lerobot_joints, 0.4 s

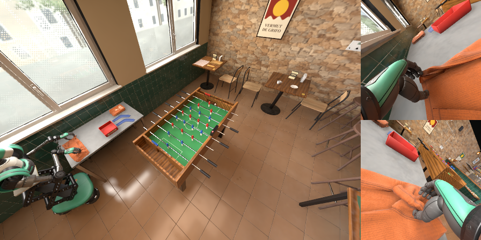R joints 41 12 -74 106 -19 -106 86, 441 20 41, 27 -11 -96, 89 -35 29, 48, tips 15 16 124, 21 78 125, 4 78 126, -13 78 122, -28 80 109. L joints -14 30 13 120 23 -47 12, 472 356 33, 32 2 -95, -94 -6 -32, 47, tips 15 -16 124, 21 -78 125, 4 -78 125, -13 -78 121, -28 -80 109. Torso joints 247. Base. Camera 796 -1573 1436, 48 46 -74, 64 -76 -6
{"right_j1.pos": 40.8, "right_j2.pos": 11.9, "right_j3.pos": -74.0, "right_j4.pos": 106.3, "right_j5.pos": -19.3, "right_j6.pos": -106.4, "right_j7.pos": 86.3, "right_grip.pos": 50, "right_thumb_x.pos": 15.1, "right_thumb_y.pos": 15.5, "right_thumb_z.pos": 124.4, "right_index_x.pos": 21.0, "right_index_y.pos": 78.0, "right_index_z.pos": 125.3, "right_middle_x.pos": 3.9, "right_middle_y.pos": 78.2, "right_middle_z.pos": 125.7, "right_ring_x.pos": -12.8, "right_ring_y.pos": 78.1, "right_ring_z.pos": 122.0, "right_little_x.pos": -28.0, "right_little_y.pos": 80.2, "right_little_z.pos": 109.2, "left_j1.pos": -13.9, "left_j2.pos": 30.2, "left_j3.pos": 12.8, "left_j4.pos": 120.5, "left_j5.pos": 22.9, "left_j6.pos": -46.7, "left_j7.pos": 12.4, "left_grip.pos": 49, "left_thumb_x.pos": 15.0, "left_thumb_y.pos": -15.6, "left_thumb_z.pos": 124.4, "left_index_x.pos": 21.1, "left_index_y.pos": -77.9, "left_index_z.pos": 125.1, "left_middle_x.pos": 3.9, "left_middle_y.pos": -77.8, "left_middle_z.pos": 124.8, "left_ring_x.pos": -13.0, "left_ring_y.pos": -78.2, "left_ring_z.pos": 121.5, "left_little_x.pos": -27.5, "left_little_y.pos": -79.9, "left_little_z.pos": 109.1, "t1.pos": 247.4, "forward.pos": 0.0, "left.pos": 0.0, "turn_left.pos": 0.0}

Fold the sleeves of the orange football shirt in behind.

{"right_j1.pos": 41.7, "right_j2.pos": 12.1, "right_j3.pos": -73.9, "right_j4.pos": 106.6, "right_j5.pos": -17.1, "right_j6.pos": -106.8, "right_j7.pos": 86.5, "right_grip.pos": 49, "right_thumb_x.pos": 14.9, "right_thumb_y.pos": 15.3, "right_thumb_z.pos": 124.5, "right_index_x.pos": 21.0, "right_index_y.pos": 77.9, "right_index_z.pos": 125.3, "right_middle_x.pos": 3.9, "right_middle_y.pos": 78.1, "right_middle_z.pos": 125.7, "right_ring_x.pos": -12.5, "right_ring_y.pos": 77.5, "right_ring_z.pos": 121.9, "right_little_x.pos": -27.9, "right_little_y.pos": 80.4, "right_little_z.pos": 109.1, "left_j1.pos": -13.4, "left_j2.pos": 30.7, "left_j3.pos": 12.7, "left_j4.pos": 120.5, "left_j5.pos": 23.2, "left_j6.pos": -47.9, "left_j7.pos": 12.5, "left_grip.pos": 49, "left_thumb_x.pos": 15.0, "left_thumb_y.pos": -15.7, "left_thumb_z.pos": 124.4, "left_index_x.pos": 21.1, "left_index_y.pos": -78.5, "left_index_z.pos": 125.1, "left_middle_x.pos": 3.9, "left_middle_y.pos": -77.7, "left_middle_z.pos": 124.8, "left_ring_x.pos": -12.9, "left_ring_y.pos": -78.3, "left_ring_z.pos": 121.4, "left_little_x.pos": -27.8, "left_little_y.pos": -79.3, "left_little_z.pos": 109.3, "t1.pos": 247.6, "forward.pos": 0.0, "left.pos": 0.1, "turn_left.pos": 0.0}
